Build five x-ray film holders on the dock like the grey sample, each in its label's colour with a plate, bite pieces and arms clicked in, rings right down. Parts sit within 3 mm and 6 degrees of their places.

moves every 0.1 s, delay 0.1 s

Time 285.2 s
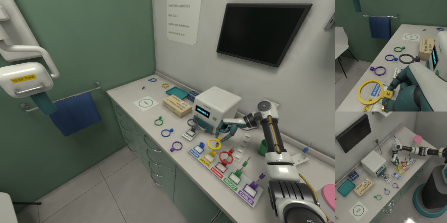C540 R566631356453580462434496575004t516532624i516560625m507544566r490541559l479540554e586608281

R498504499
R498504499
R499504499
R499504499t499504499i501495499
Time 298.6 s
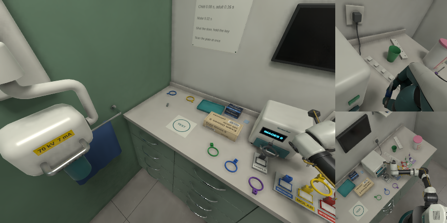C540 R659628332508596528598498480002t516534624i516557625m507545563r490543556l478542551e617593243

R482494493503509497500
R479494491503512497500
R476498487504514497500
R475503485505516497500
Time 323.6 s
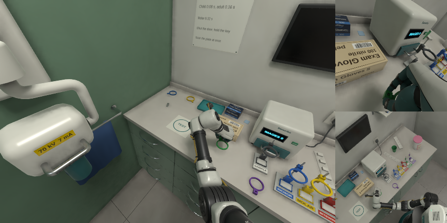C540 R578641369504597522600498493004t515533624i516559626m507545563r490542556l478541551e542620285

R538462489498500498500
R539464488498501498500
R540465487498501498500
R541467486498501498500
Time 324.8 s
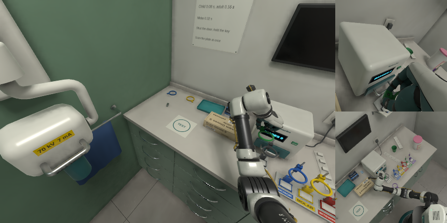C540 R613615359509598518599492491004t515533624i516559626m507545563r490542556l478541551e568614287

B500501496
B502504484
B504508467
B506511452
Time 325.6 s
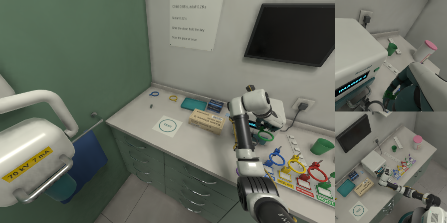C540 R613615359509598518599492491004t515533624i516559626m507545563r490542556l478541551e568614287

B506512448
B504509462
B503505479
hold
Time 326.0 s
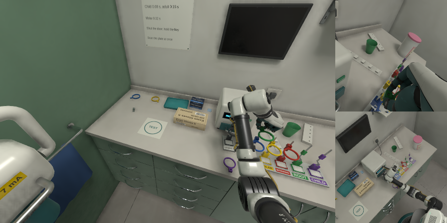C540 R613615359509598518599492491004t515533624i516559626m507545563r490542556l478541551e569614287

hold
hold
hold
hold
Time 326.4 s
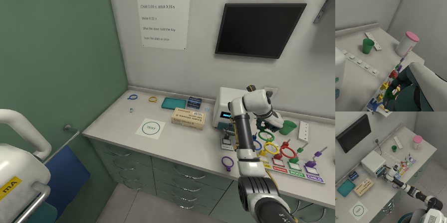C540 R613615359509598518599492491004t515533624i516559626m507545563r490542556l478541551e568614287

R506498497500501500500
R516499495500503500500
R529500492500504500500
R537499490500505501500
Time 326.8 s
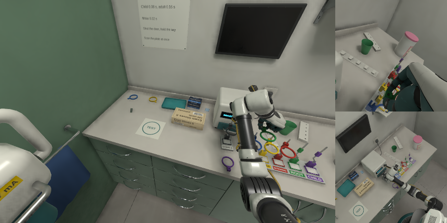C540 R618616358510598517599492488004t515533624i516559626m507545563r490542556l478541551e574612286

R544499488501506501500
R547499487501507501500
R549500485501507501500
R548501484501507501500
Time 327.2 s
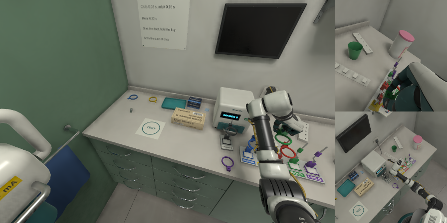C540 R634616354509598517598494481004t515533624i516559626m507545563r490542556l478541551e583609283

R548503484502506501500
R547504484503506502500
R541505487503505502500
R533507490504504501500
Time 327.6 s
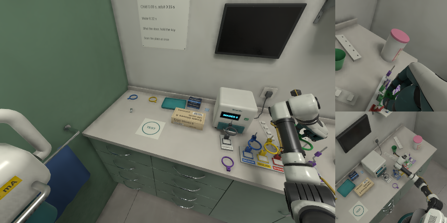C540 R657619347508598519596498470004t515533624i516559626m507545563r490542556l478541551e598602277

R521509494
R511509496502501500500t502512496i502490496r500501500l500501500
R504505498501501500500
hold
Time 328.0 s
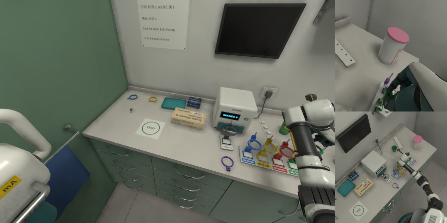C540 R665623346508597522595500468004t515533624i516559625m507545563r490543556l478542551e600601274

hold
hold
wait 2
R498498498
hold
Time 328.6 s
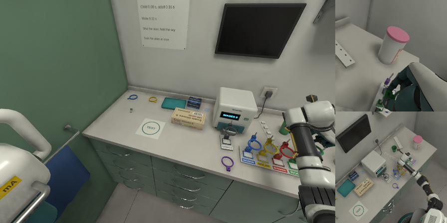C540 R665623346508597522595500467003t515534624i516560625m507545563r490543556l478542551e600601274

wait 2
R499499499
R500501499
R500503499
R500504499
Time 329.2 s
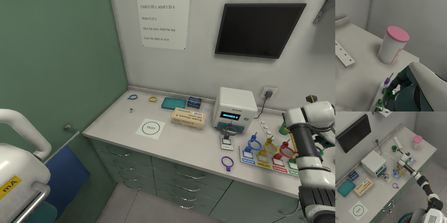C540 R665624346508597522594500467003t515534624i516560625m507545563r490543556l478542551e600601274

R499504499
R499504499
R499504499
R499504499
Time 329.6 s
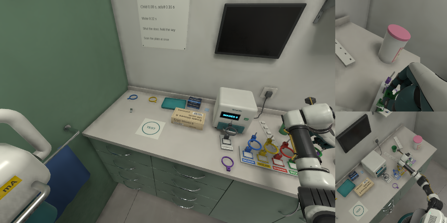C540 R665626346508597522595500467003t515534624i516559625m507545563r490543556l478542551e600601274

R499504498
R499504498
R499504499
R499504499
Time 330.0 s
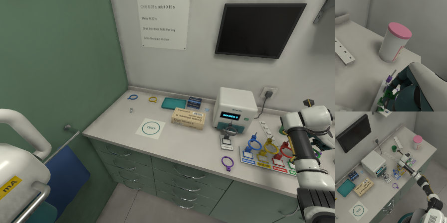C540 R666629346508597522595500467004t515533624i516559625m507545563r490543556l478542551e599602274

R499503499
R499503498
R499504498
R499504499
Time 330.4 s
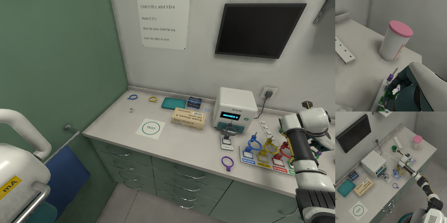C540 R666631346508597522595500467004t515533624i516559625m507545563r490543556l478542551e599603273

R499504499
R499504499
R499504499
R499504499
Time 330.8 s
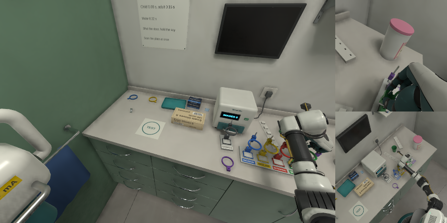C540 R666634346508597522595500467004t515533624i516559625m507545563r490543556l478542551e598604273

R499504499
R499504498
R499503498
hold
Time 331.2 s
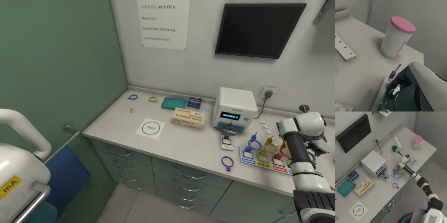C540 R666636346508597522595500467004t515533624i516559625m507545563r490543556l478542551e598604273

hold
Rt501508498i501493498
R499499499t500503499i500497499
Rt500499500i500501500
Rt500497500i500503500
Rt500495500i500505500
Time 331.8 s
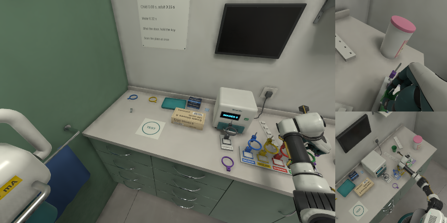C540 R666637346508597522595500467007t516531624i516561625m507545563r490543556l478542551e598604273

Rt499493500i499508500m500501503r500498503l501498503
Rt500495500m500499504r500497504l500499503
Rm500500506r500500505l500499504
R498496499m499500506r500500504l500500503
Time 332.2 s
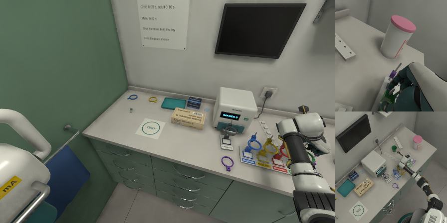C540 R666637346508597522595500467016t515525624i515568625m507544567r490541560l478541555e598605273

R498489499m499500503r500500502l501500503
R499482498499499501500m500500502r500500502
R497481492495493503500m500500502r500500502
R495484485489486506500r500500502l500500501
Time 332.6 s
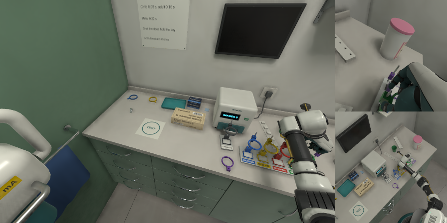C540 R665633345507598521595500469017t515525624i515569625m506544571r490541563l478541557e598604273

R491489481486479507500m500500502r500500502l500499501
R486492481485476508500m500500502
R480493483485473508500r500499501
R476492487486472507500r500499501l501499501
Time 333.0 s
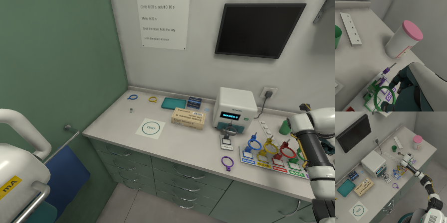C540 R659629337492600498600508503017t515525624i515569625m506544573r490541565l478540559e606601265

R472491491488471505500m500500501
R468491494489471504500
R464493496490470504500
R460495498492469504500
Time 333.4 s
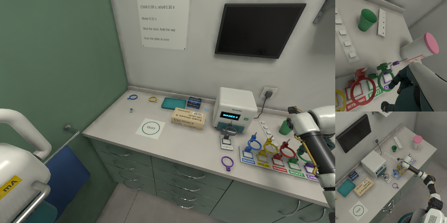C540 R648626333491597480591516537017t515525624i515569625m506544574r490540566l479539559e609600260

R457497499494469504500
R454499499495469504500
R453502499495469504500
R452505499496469505500
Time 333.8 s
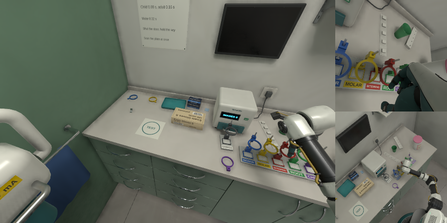C540 R629626332500594467561526575017t515525624i515569625m506544574r490540566l479539559e610601254

R453508499497470506500
R454510498497469507500
R457512499497469508500
R460513499497470509500
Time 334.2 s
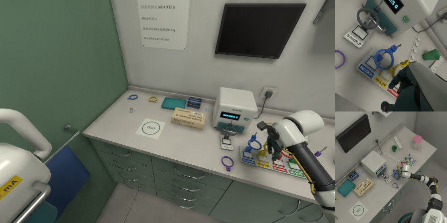C540 R613630331506593464526533591017t515525624i515569625m506544574r490540566l479539559e609604252

R464515499497470509500
R467516500497470509500
R471517501498470510500
R475516502499471511500
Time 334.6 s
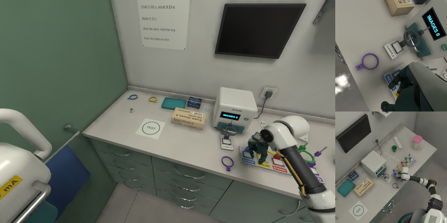C540 R597638331511593464475538589017t515525624i515569625m506544574r490540566l479539559e603611253

R478516503499471512500
R479516505500470513500
R481515507501471513500
R483513508502472514500
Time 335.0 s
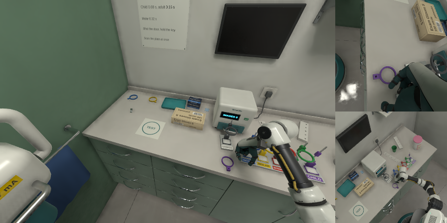C540 R589645333509594468435530570017t515525624i515569625m506544574r490540566l479539559e598614258

R483512509503472515500
R484510510504473515500
R486508510504478514500
R489506509504482512500
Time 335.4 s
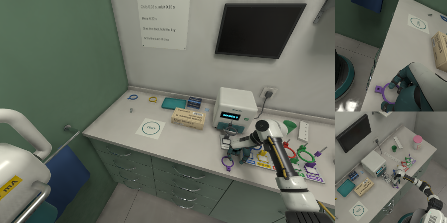C540 R582650338499597474409511541017t515525624i515569625m506544574r490540566l479539559e592615267

R492507506503487509500
R494507504502492506500
R496505501
R498501500501499501500
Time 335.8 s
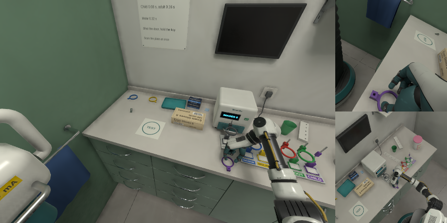C540 R580653340493597476404500529017t515525624i515569625m506544574r490540566l479539559e589614271

hold
hold
R497502489500499499500
R494507480500498499500
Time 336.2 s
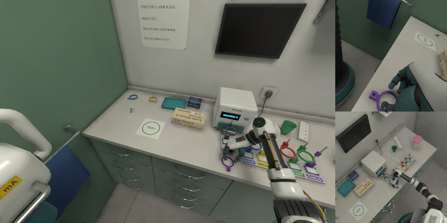C540 R579654339493597477404500528017t515525624i515569625m506544574r490540566l479539559e589615270

R494514481500497500500
R497516489500497500500
R498515495
R498511498
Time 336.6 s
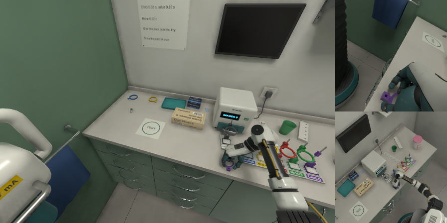C540 R578661334494597476403500524017t515525624i515569625m506544574r490540566l479539559e588618266

R498506499
hold
hold
hold
hold
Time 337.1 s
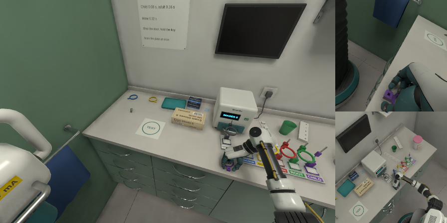C540 R578663333494597476403500524017t515525624i515569625m506544574r490540566l479539559e588618265

hold
R500498500
hold
hold
R499498500
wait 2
Rt500504500i500496500
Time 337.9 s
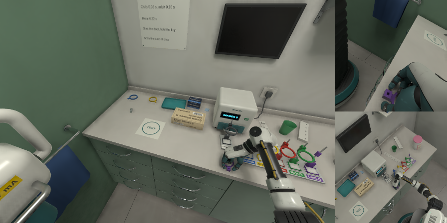C540 R578663334494597476403500524017t515525624i515569625m506544574r490540566l479539559e588618266

hold
Rt500504500i500496500
Rt500503500i500496500
Rt499503500i500496500
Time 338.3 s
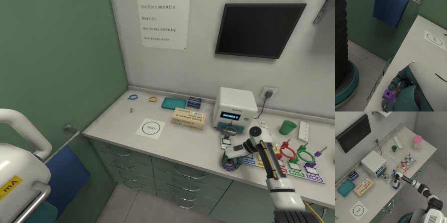C540 R578663334494597476403500524010t516529624i515564625m506544574r490540566l479539559e588618266

Rt499503500i500496500
Rt500503500i501495500
Rt500503500i500495500
Rt500499500i500499500
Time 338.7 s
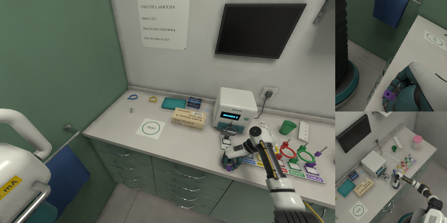C540 R578663334494597476403500524006t515532624i516560626m506544574r490540566l479539559e588618266

Rt500504499i500496498m500500499r500500499
Rt501509497i501492497m500500497r500500497l500500498
Rt502512497i502490497l501500497
R499496499t501511497m500500497r500500497
